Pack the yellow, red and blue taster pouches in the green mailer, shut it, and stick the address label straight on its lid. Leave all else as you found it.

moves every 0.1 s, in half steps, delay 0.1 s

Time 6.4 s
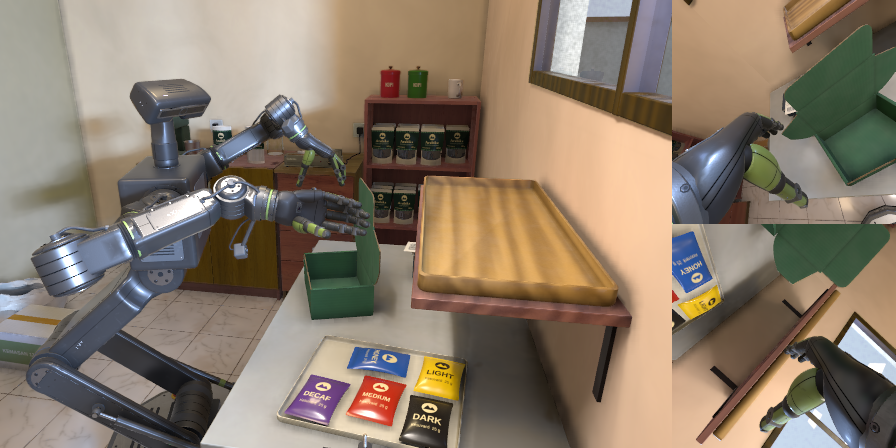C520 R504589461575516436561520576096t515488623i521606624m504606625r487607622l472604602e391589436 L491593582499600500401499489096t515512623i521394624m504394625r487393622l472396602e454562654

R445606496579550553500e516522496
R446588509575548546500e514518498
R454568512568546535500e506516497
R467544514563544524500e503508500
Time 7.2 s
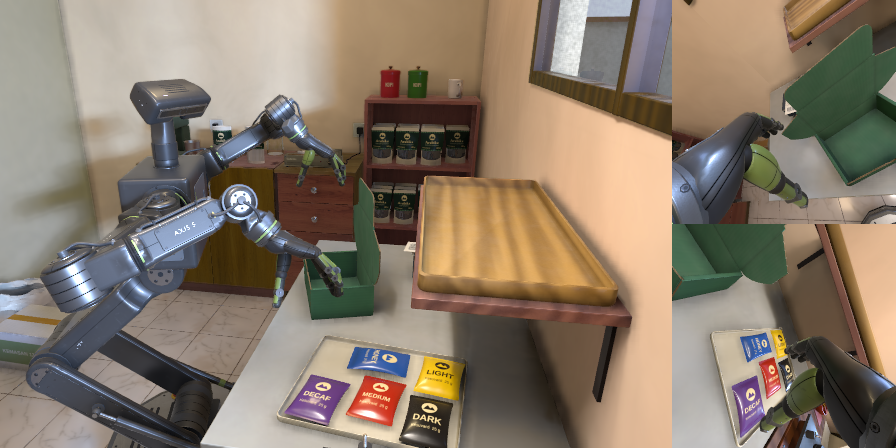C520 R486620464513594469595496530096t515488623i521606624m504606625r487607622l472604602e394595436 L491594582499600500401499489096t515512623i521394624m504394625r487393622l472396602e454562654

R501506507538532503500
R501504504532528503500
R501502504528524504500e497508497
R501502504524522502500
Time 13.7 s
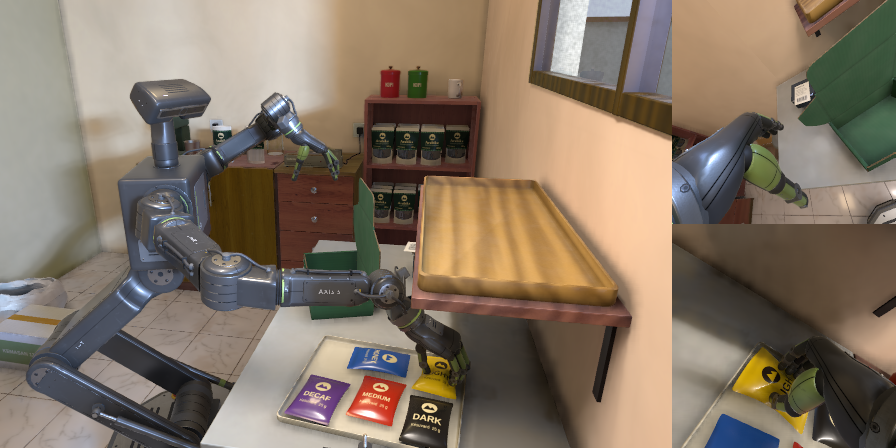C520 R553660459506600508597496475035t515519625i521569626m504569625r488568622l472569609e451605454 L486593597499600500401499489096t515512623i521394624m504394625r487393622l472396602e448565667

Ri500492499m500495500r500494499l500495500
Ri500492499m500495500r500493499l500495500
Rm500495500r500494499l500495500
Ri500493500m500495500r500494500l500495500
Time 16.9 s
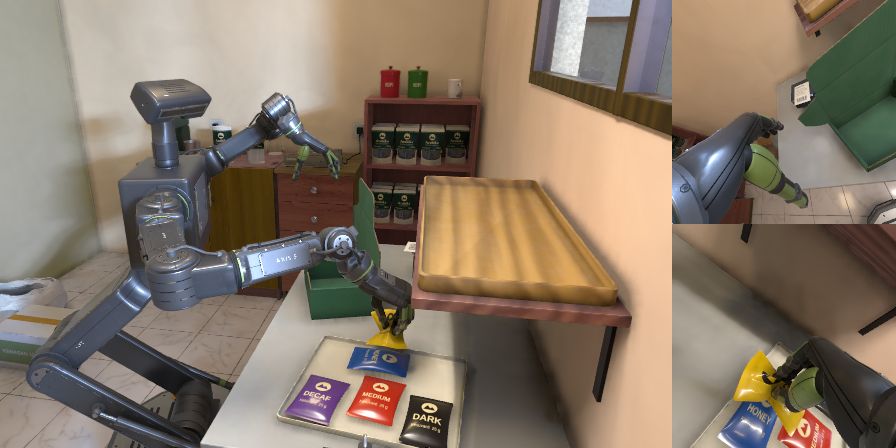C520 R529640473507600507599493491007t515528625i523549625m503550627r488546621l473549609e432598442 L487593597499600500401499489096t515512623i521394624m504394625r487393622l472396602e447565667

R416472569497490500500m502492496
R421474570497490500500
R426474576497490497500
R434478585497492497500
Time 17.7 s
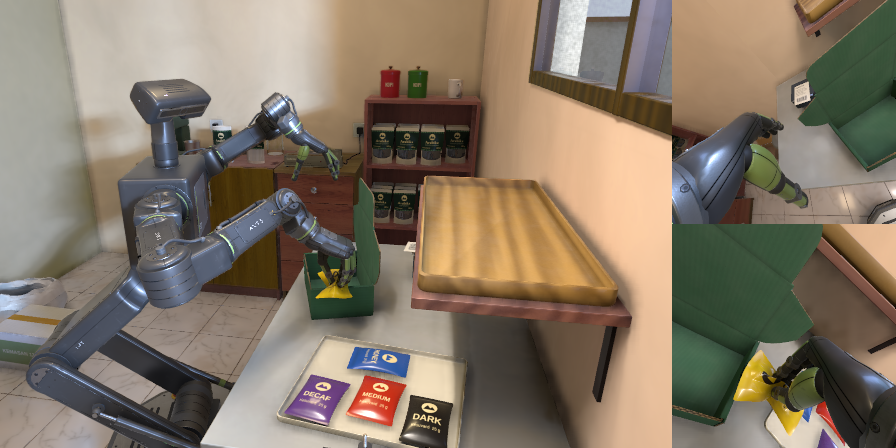C520 R503631509510599503599490504007t515528625i523549625m504550627r488546621l473549609e430596441 L487593597499600500401499489096t515512623i521394624m504394625r487393622l472396602e448565667

R490496607497494497500
R488496609500494497500
R488496609500494497500
R490496604499494496500
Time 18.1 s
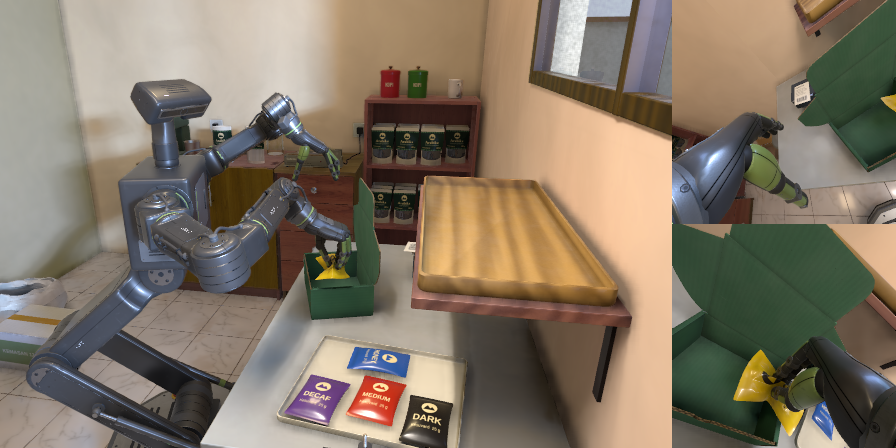C520 R501630532513599503599487509007t515528625i523549625m504550627r488546621l473549609e449595452 L487593597499600500401499489096t515512623i521394624m504394625r487393622l472396602e448565667

R490496596499494496500
R491496579497494497500e554490567
R494498552499496499500
R496498528
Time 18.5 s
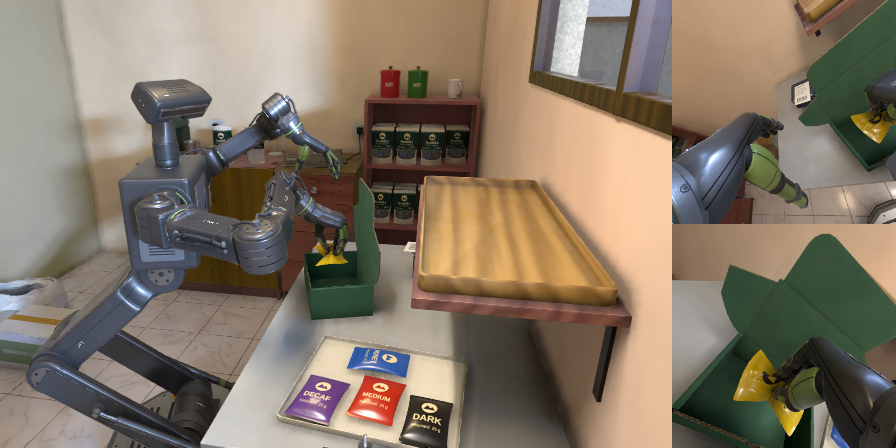C520 R500630550515599502598485513007t515528625i523549625m504550627r488546621l473549609e465594468 L487593597499600500401499489096t515512623i521394624m504394625r487393622l472396602e448565667

R497498511
hold
hold
hold
hold
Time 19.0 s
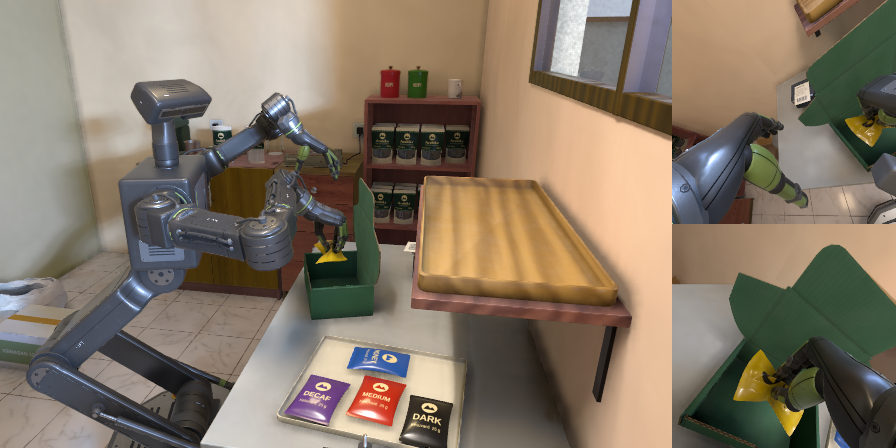C520 R500630553515599502598485513007t515528625i523549625m504550627r488546621l473549609e467593472 L487593597499600500401499489096t515512623i521394624m504394625r487393622l472396602e447565667

hold
R499500499
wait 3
R500506500
R500518500
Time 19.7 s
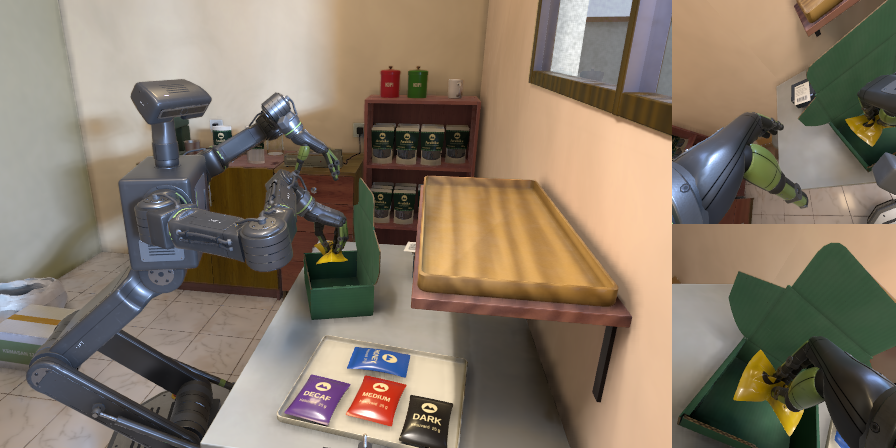C520 R500630553515599502598485513007t515528625i523549625m504550627r488546621l473549609e467594471 L487593597499600500401499489096t515512623i521394624m504394625r487393622l472396602e447565667

R503536500
R506552500
R508564500499500499500
R508568500e499534501
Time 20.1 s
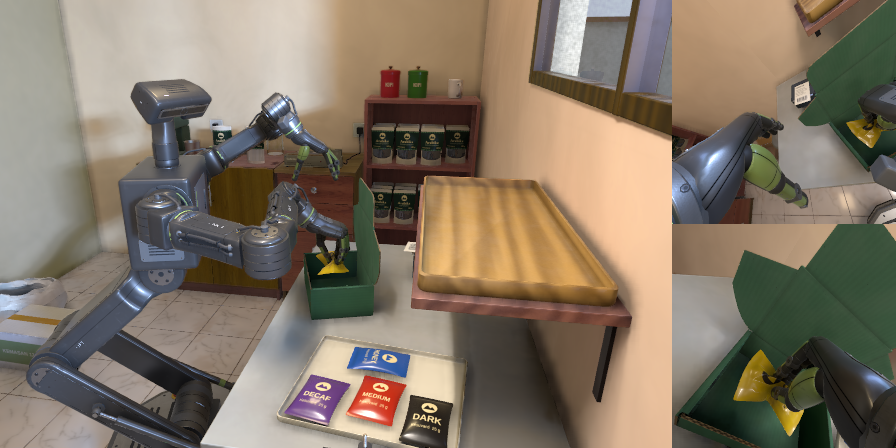C520 R501640552515599502598485513007t515528625i523549625m504550627r488546621l473549609e467598471 L487593597499600500401499489096t515512623i521394624m504394625r487393622l472396602e448565667

R507562502e499528501
R504552502
R500540500
R500528500r500501500
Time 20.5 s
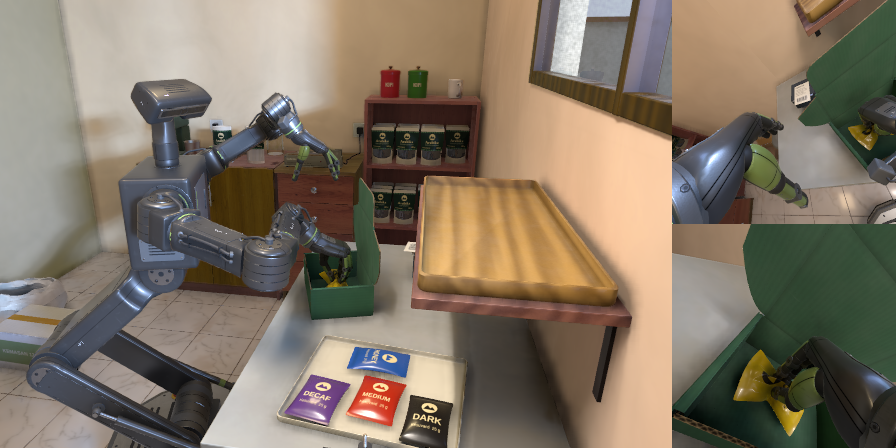C520 R503653553515599502598484514007t515528625i523549625m504550627r488546621l473549609e467605471 L487593597499600500401499489096t515512623i521394624m504394625r487393622l472396602e448565667

R499516499t501516496i498498499m500501498r499508502l498507501
R497510500t500500499i499514502m499514500r498521503l497517502
Rt500489499i500528501m500522499r499529501l500529500
Rt500483500i499524500m500524500r500521499
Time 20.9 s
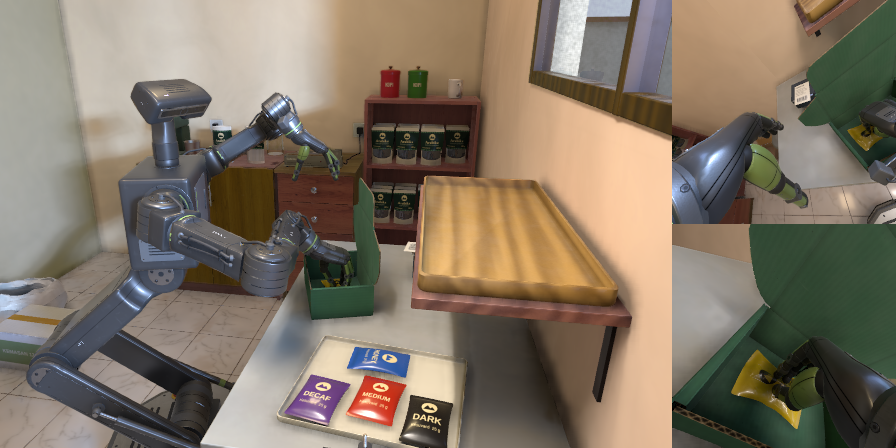C520 R503657552516599502598484514011t515531624i522556627m504558626r487559623l470561611e466608471 L487593597499600500401499489096t515512623i521394624m504394625r487393622l472396602e448565667

Rt500487500i498516498m500515498
Ri498506498m500507499r501506499l501505499
Rr500504500
Ri500501500
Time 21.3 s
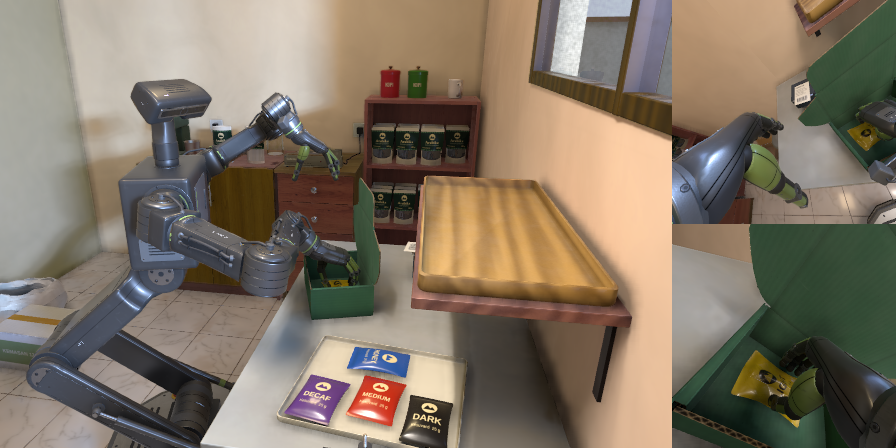C520 R503657552516599502598484514047t515516624i521578625m504577625r488577621l472580609e466608471 L487593597499600500401499489096t515512623i521394624m504394625r487393622l472396602e448565667

R499496501l500501500
R499488501
R497476500501500499500
R494454500
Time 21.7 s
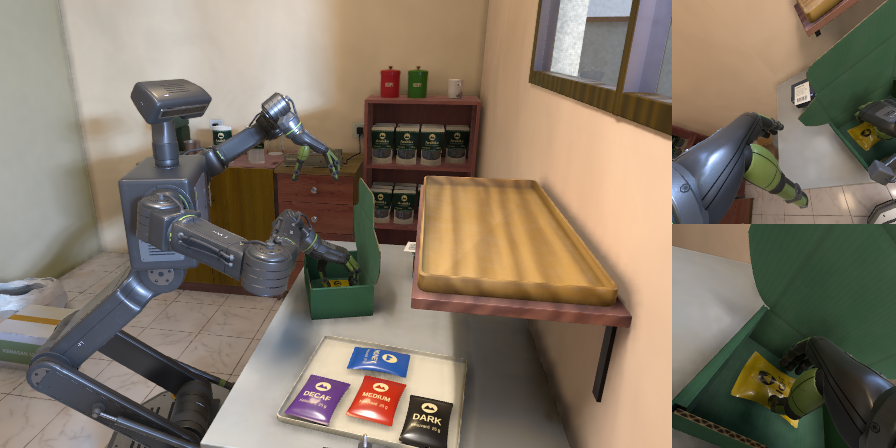C520 R503655553516599502598484514048t515515624i521578625m504578625r487578622l472581609e466607471 L487593597499600500401499489096t515512623i521394624m504394625r487393622l472396602e448565667

R490434498e503460497
R489420500
R488418492
R493434466501502501500
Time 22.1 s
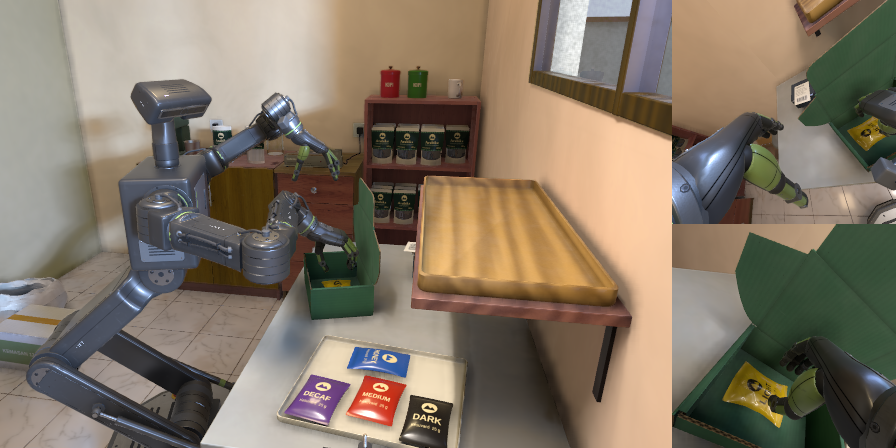C520 R502641552516599503598484513048t515515624i521578625m504578625r487579622l472581609e467600471 L487593597499600500401499489096t515512623i521394624m504394625r487393622l472396602e447565667

R500456432501506501500
R505478408503510503500
R508494400501510504500
R510500396501510504500e418500426
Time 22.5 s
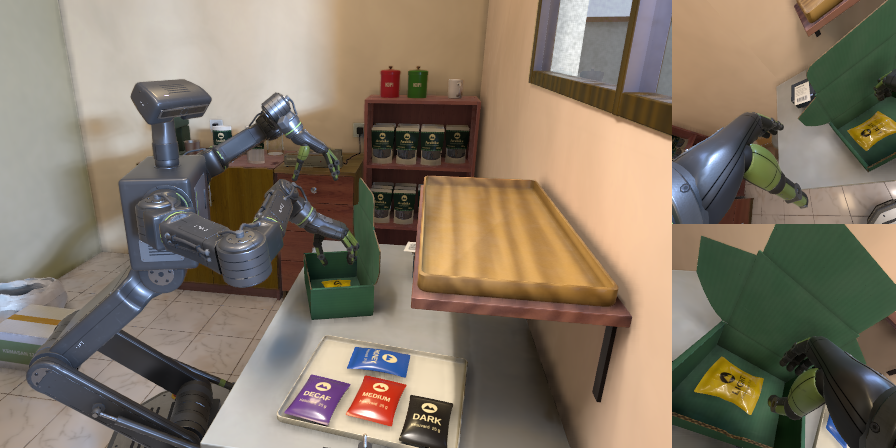C520 R502633537515599503599485508048t515515624i521578625m504578625r487579622l472581609e458596460 L487593597499600500401499489096t515512623i521394624m504394625r487393622l472396602e448565667

R511498397503510503500e414496433
R510496398503510503500e413496441
R510498398503510503500
R510500398503512503500
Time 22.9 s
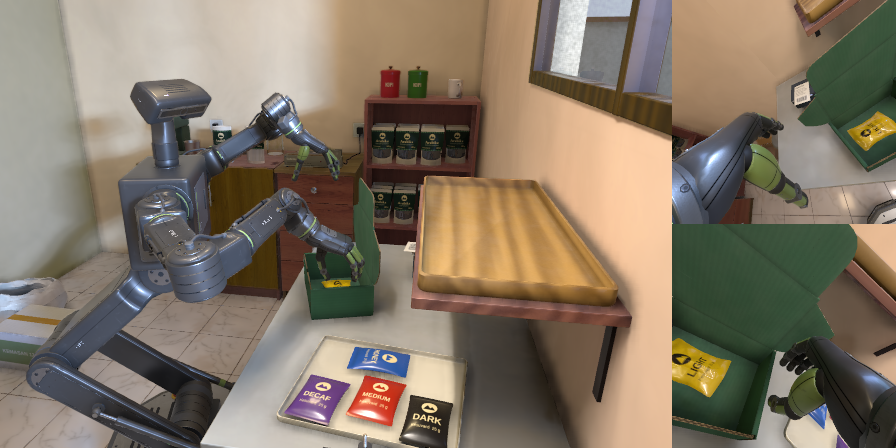C520 R504634514512599504599488501048t515515624i521578625m504578625r487579622l472581609e440596446 L487593597499600500401499489096t515512623i521394624m504394625r487393622l472396602e448565667

R510500398503512503500
R513502399501510501500
R518506399501510501500
R524512402503510503500
